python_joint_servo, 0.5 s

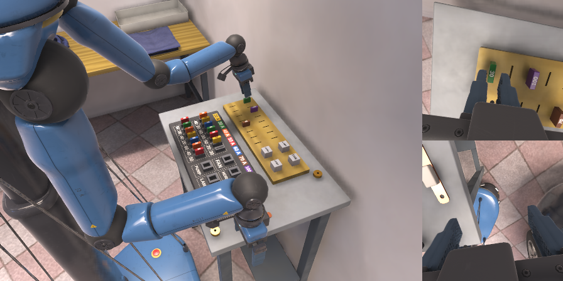R joints 14 -10 117 0 -107 -14, 363 -284 67, 0 0 -100, 0 -100 0, 94. L joints 12 28 69 3 -85 -12, 637 326 72, 20 0 -98, -1 -100 0, 18. Torso joints 790. Base. Camera 188 -635 806, 20 70 -69, 94 -34 -7
right.servo_j([0.236, -0.166, 2.042, -0.002, -1.874, -0.238])
right.gripper.move(0.094)
left.servo_j([0.213, 0.491, 1.196, 0.045, -1.486, -0.218])
left.gripper.move(0.018)
torso.move(0.790)
base.move(0.000, 0.000, 0.000)

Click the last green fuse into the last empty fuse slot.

right.servo_j([0.236, -0.165, 2.041, -0.002, -1.874, -0.237])
left.servo_j([0.215, 0.497, 1.149, 0.043, -1.441, -0.221])
